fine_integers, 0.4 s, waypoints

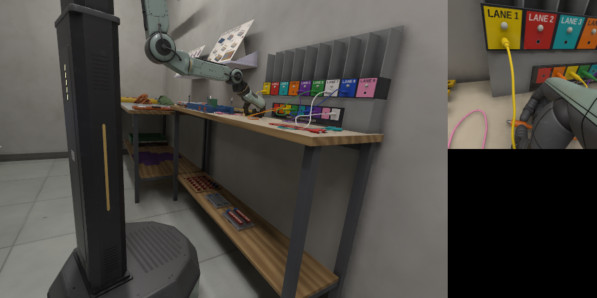R 628 -95 848, 37 34 -87, 67 -74 0, 0, tips 23 41 129, 25 67 131, 8 53 89, -13 48 79. Base. Camera -310 -827 934, 69 69 -23, 72 -69 7
62801,-9488,84826,-26742,-10358,-7189,7,2302,4058,12869,2470,6701,13115,802,5250,8909,-1326,4805,7929,0,0,0

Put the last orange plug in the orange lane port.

62851,-9682,85600,-26804,-10247,-7202,0,2302,4958,12469,2570,5801,12615,810,5260,8199,-1325,4813,7372,1,0,1
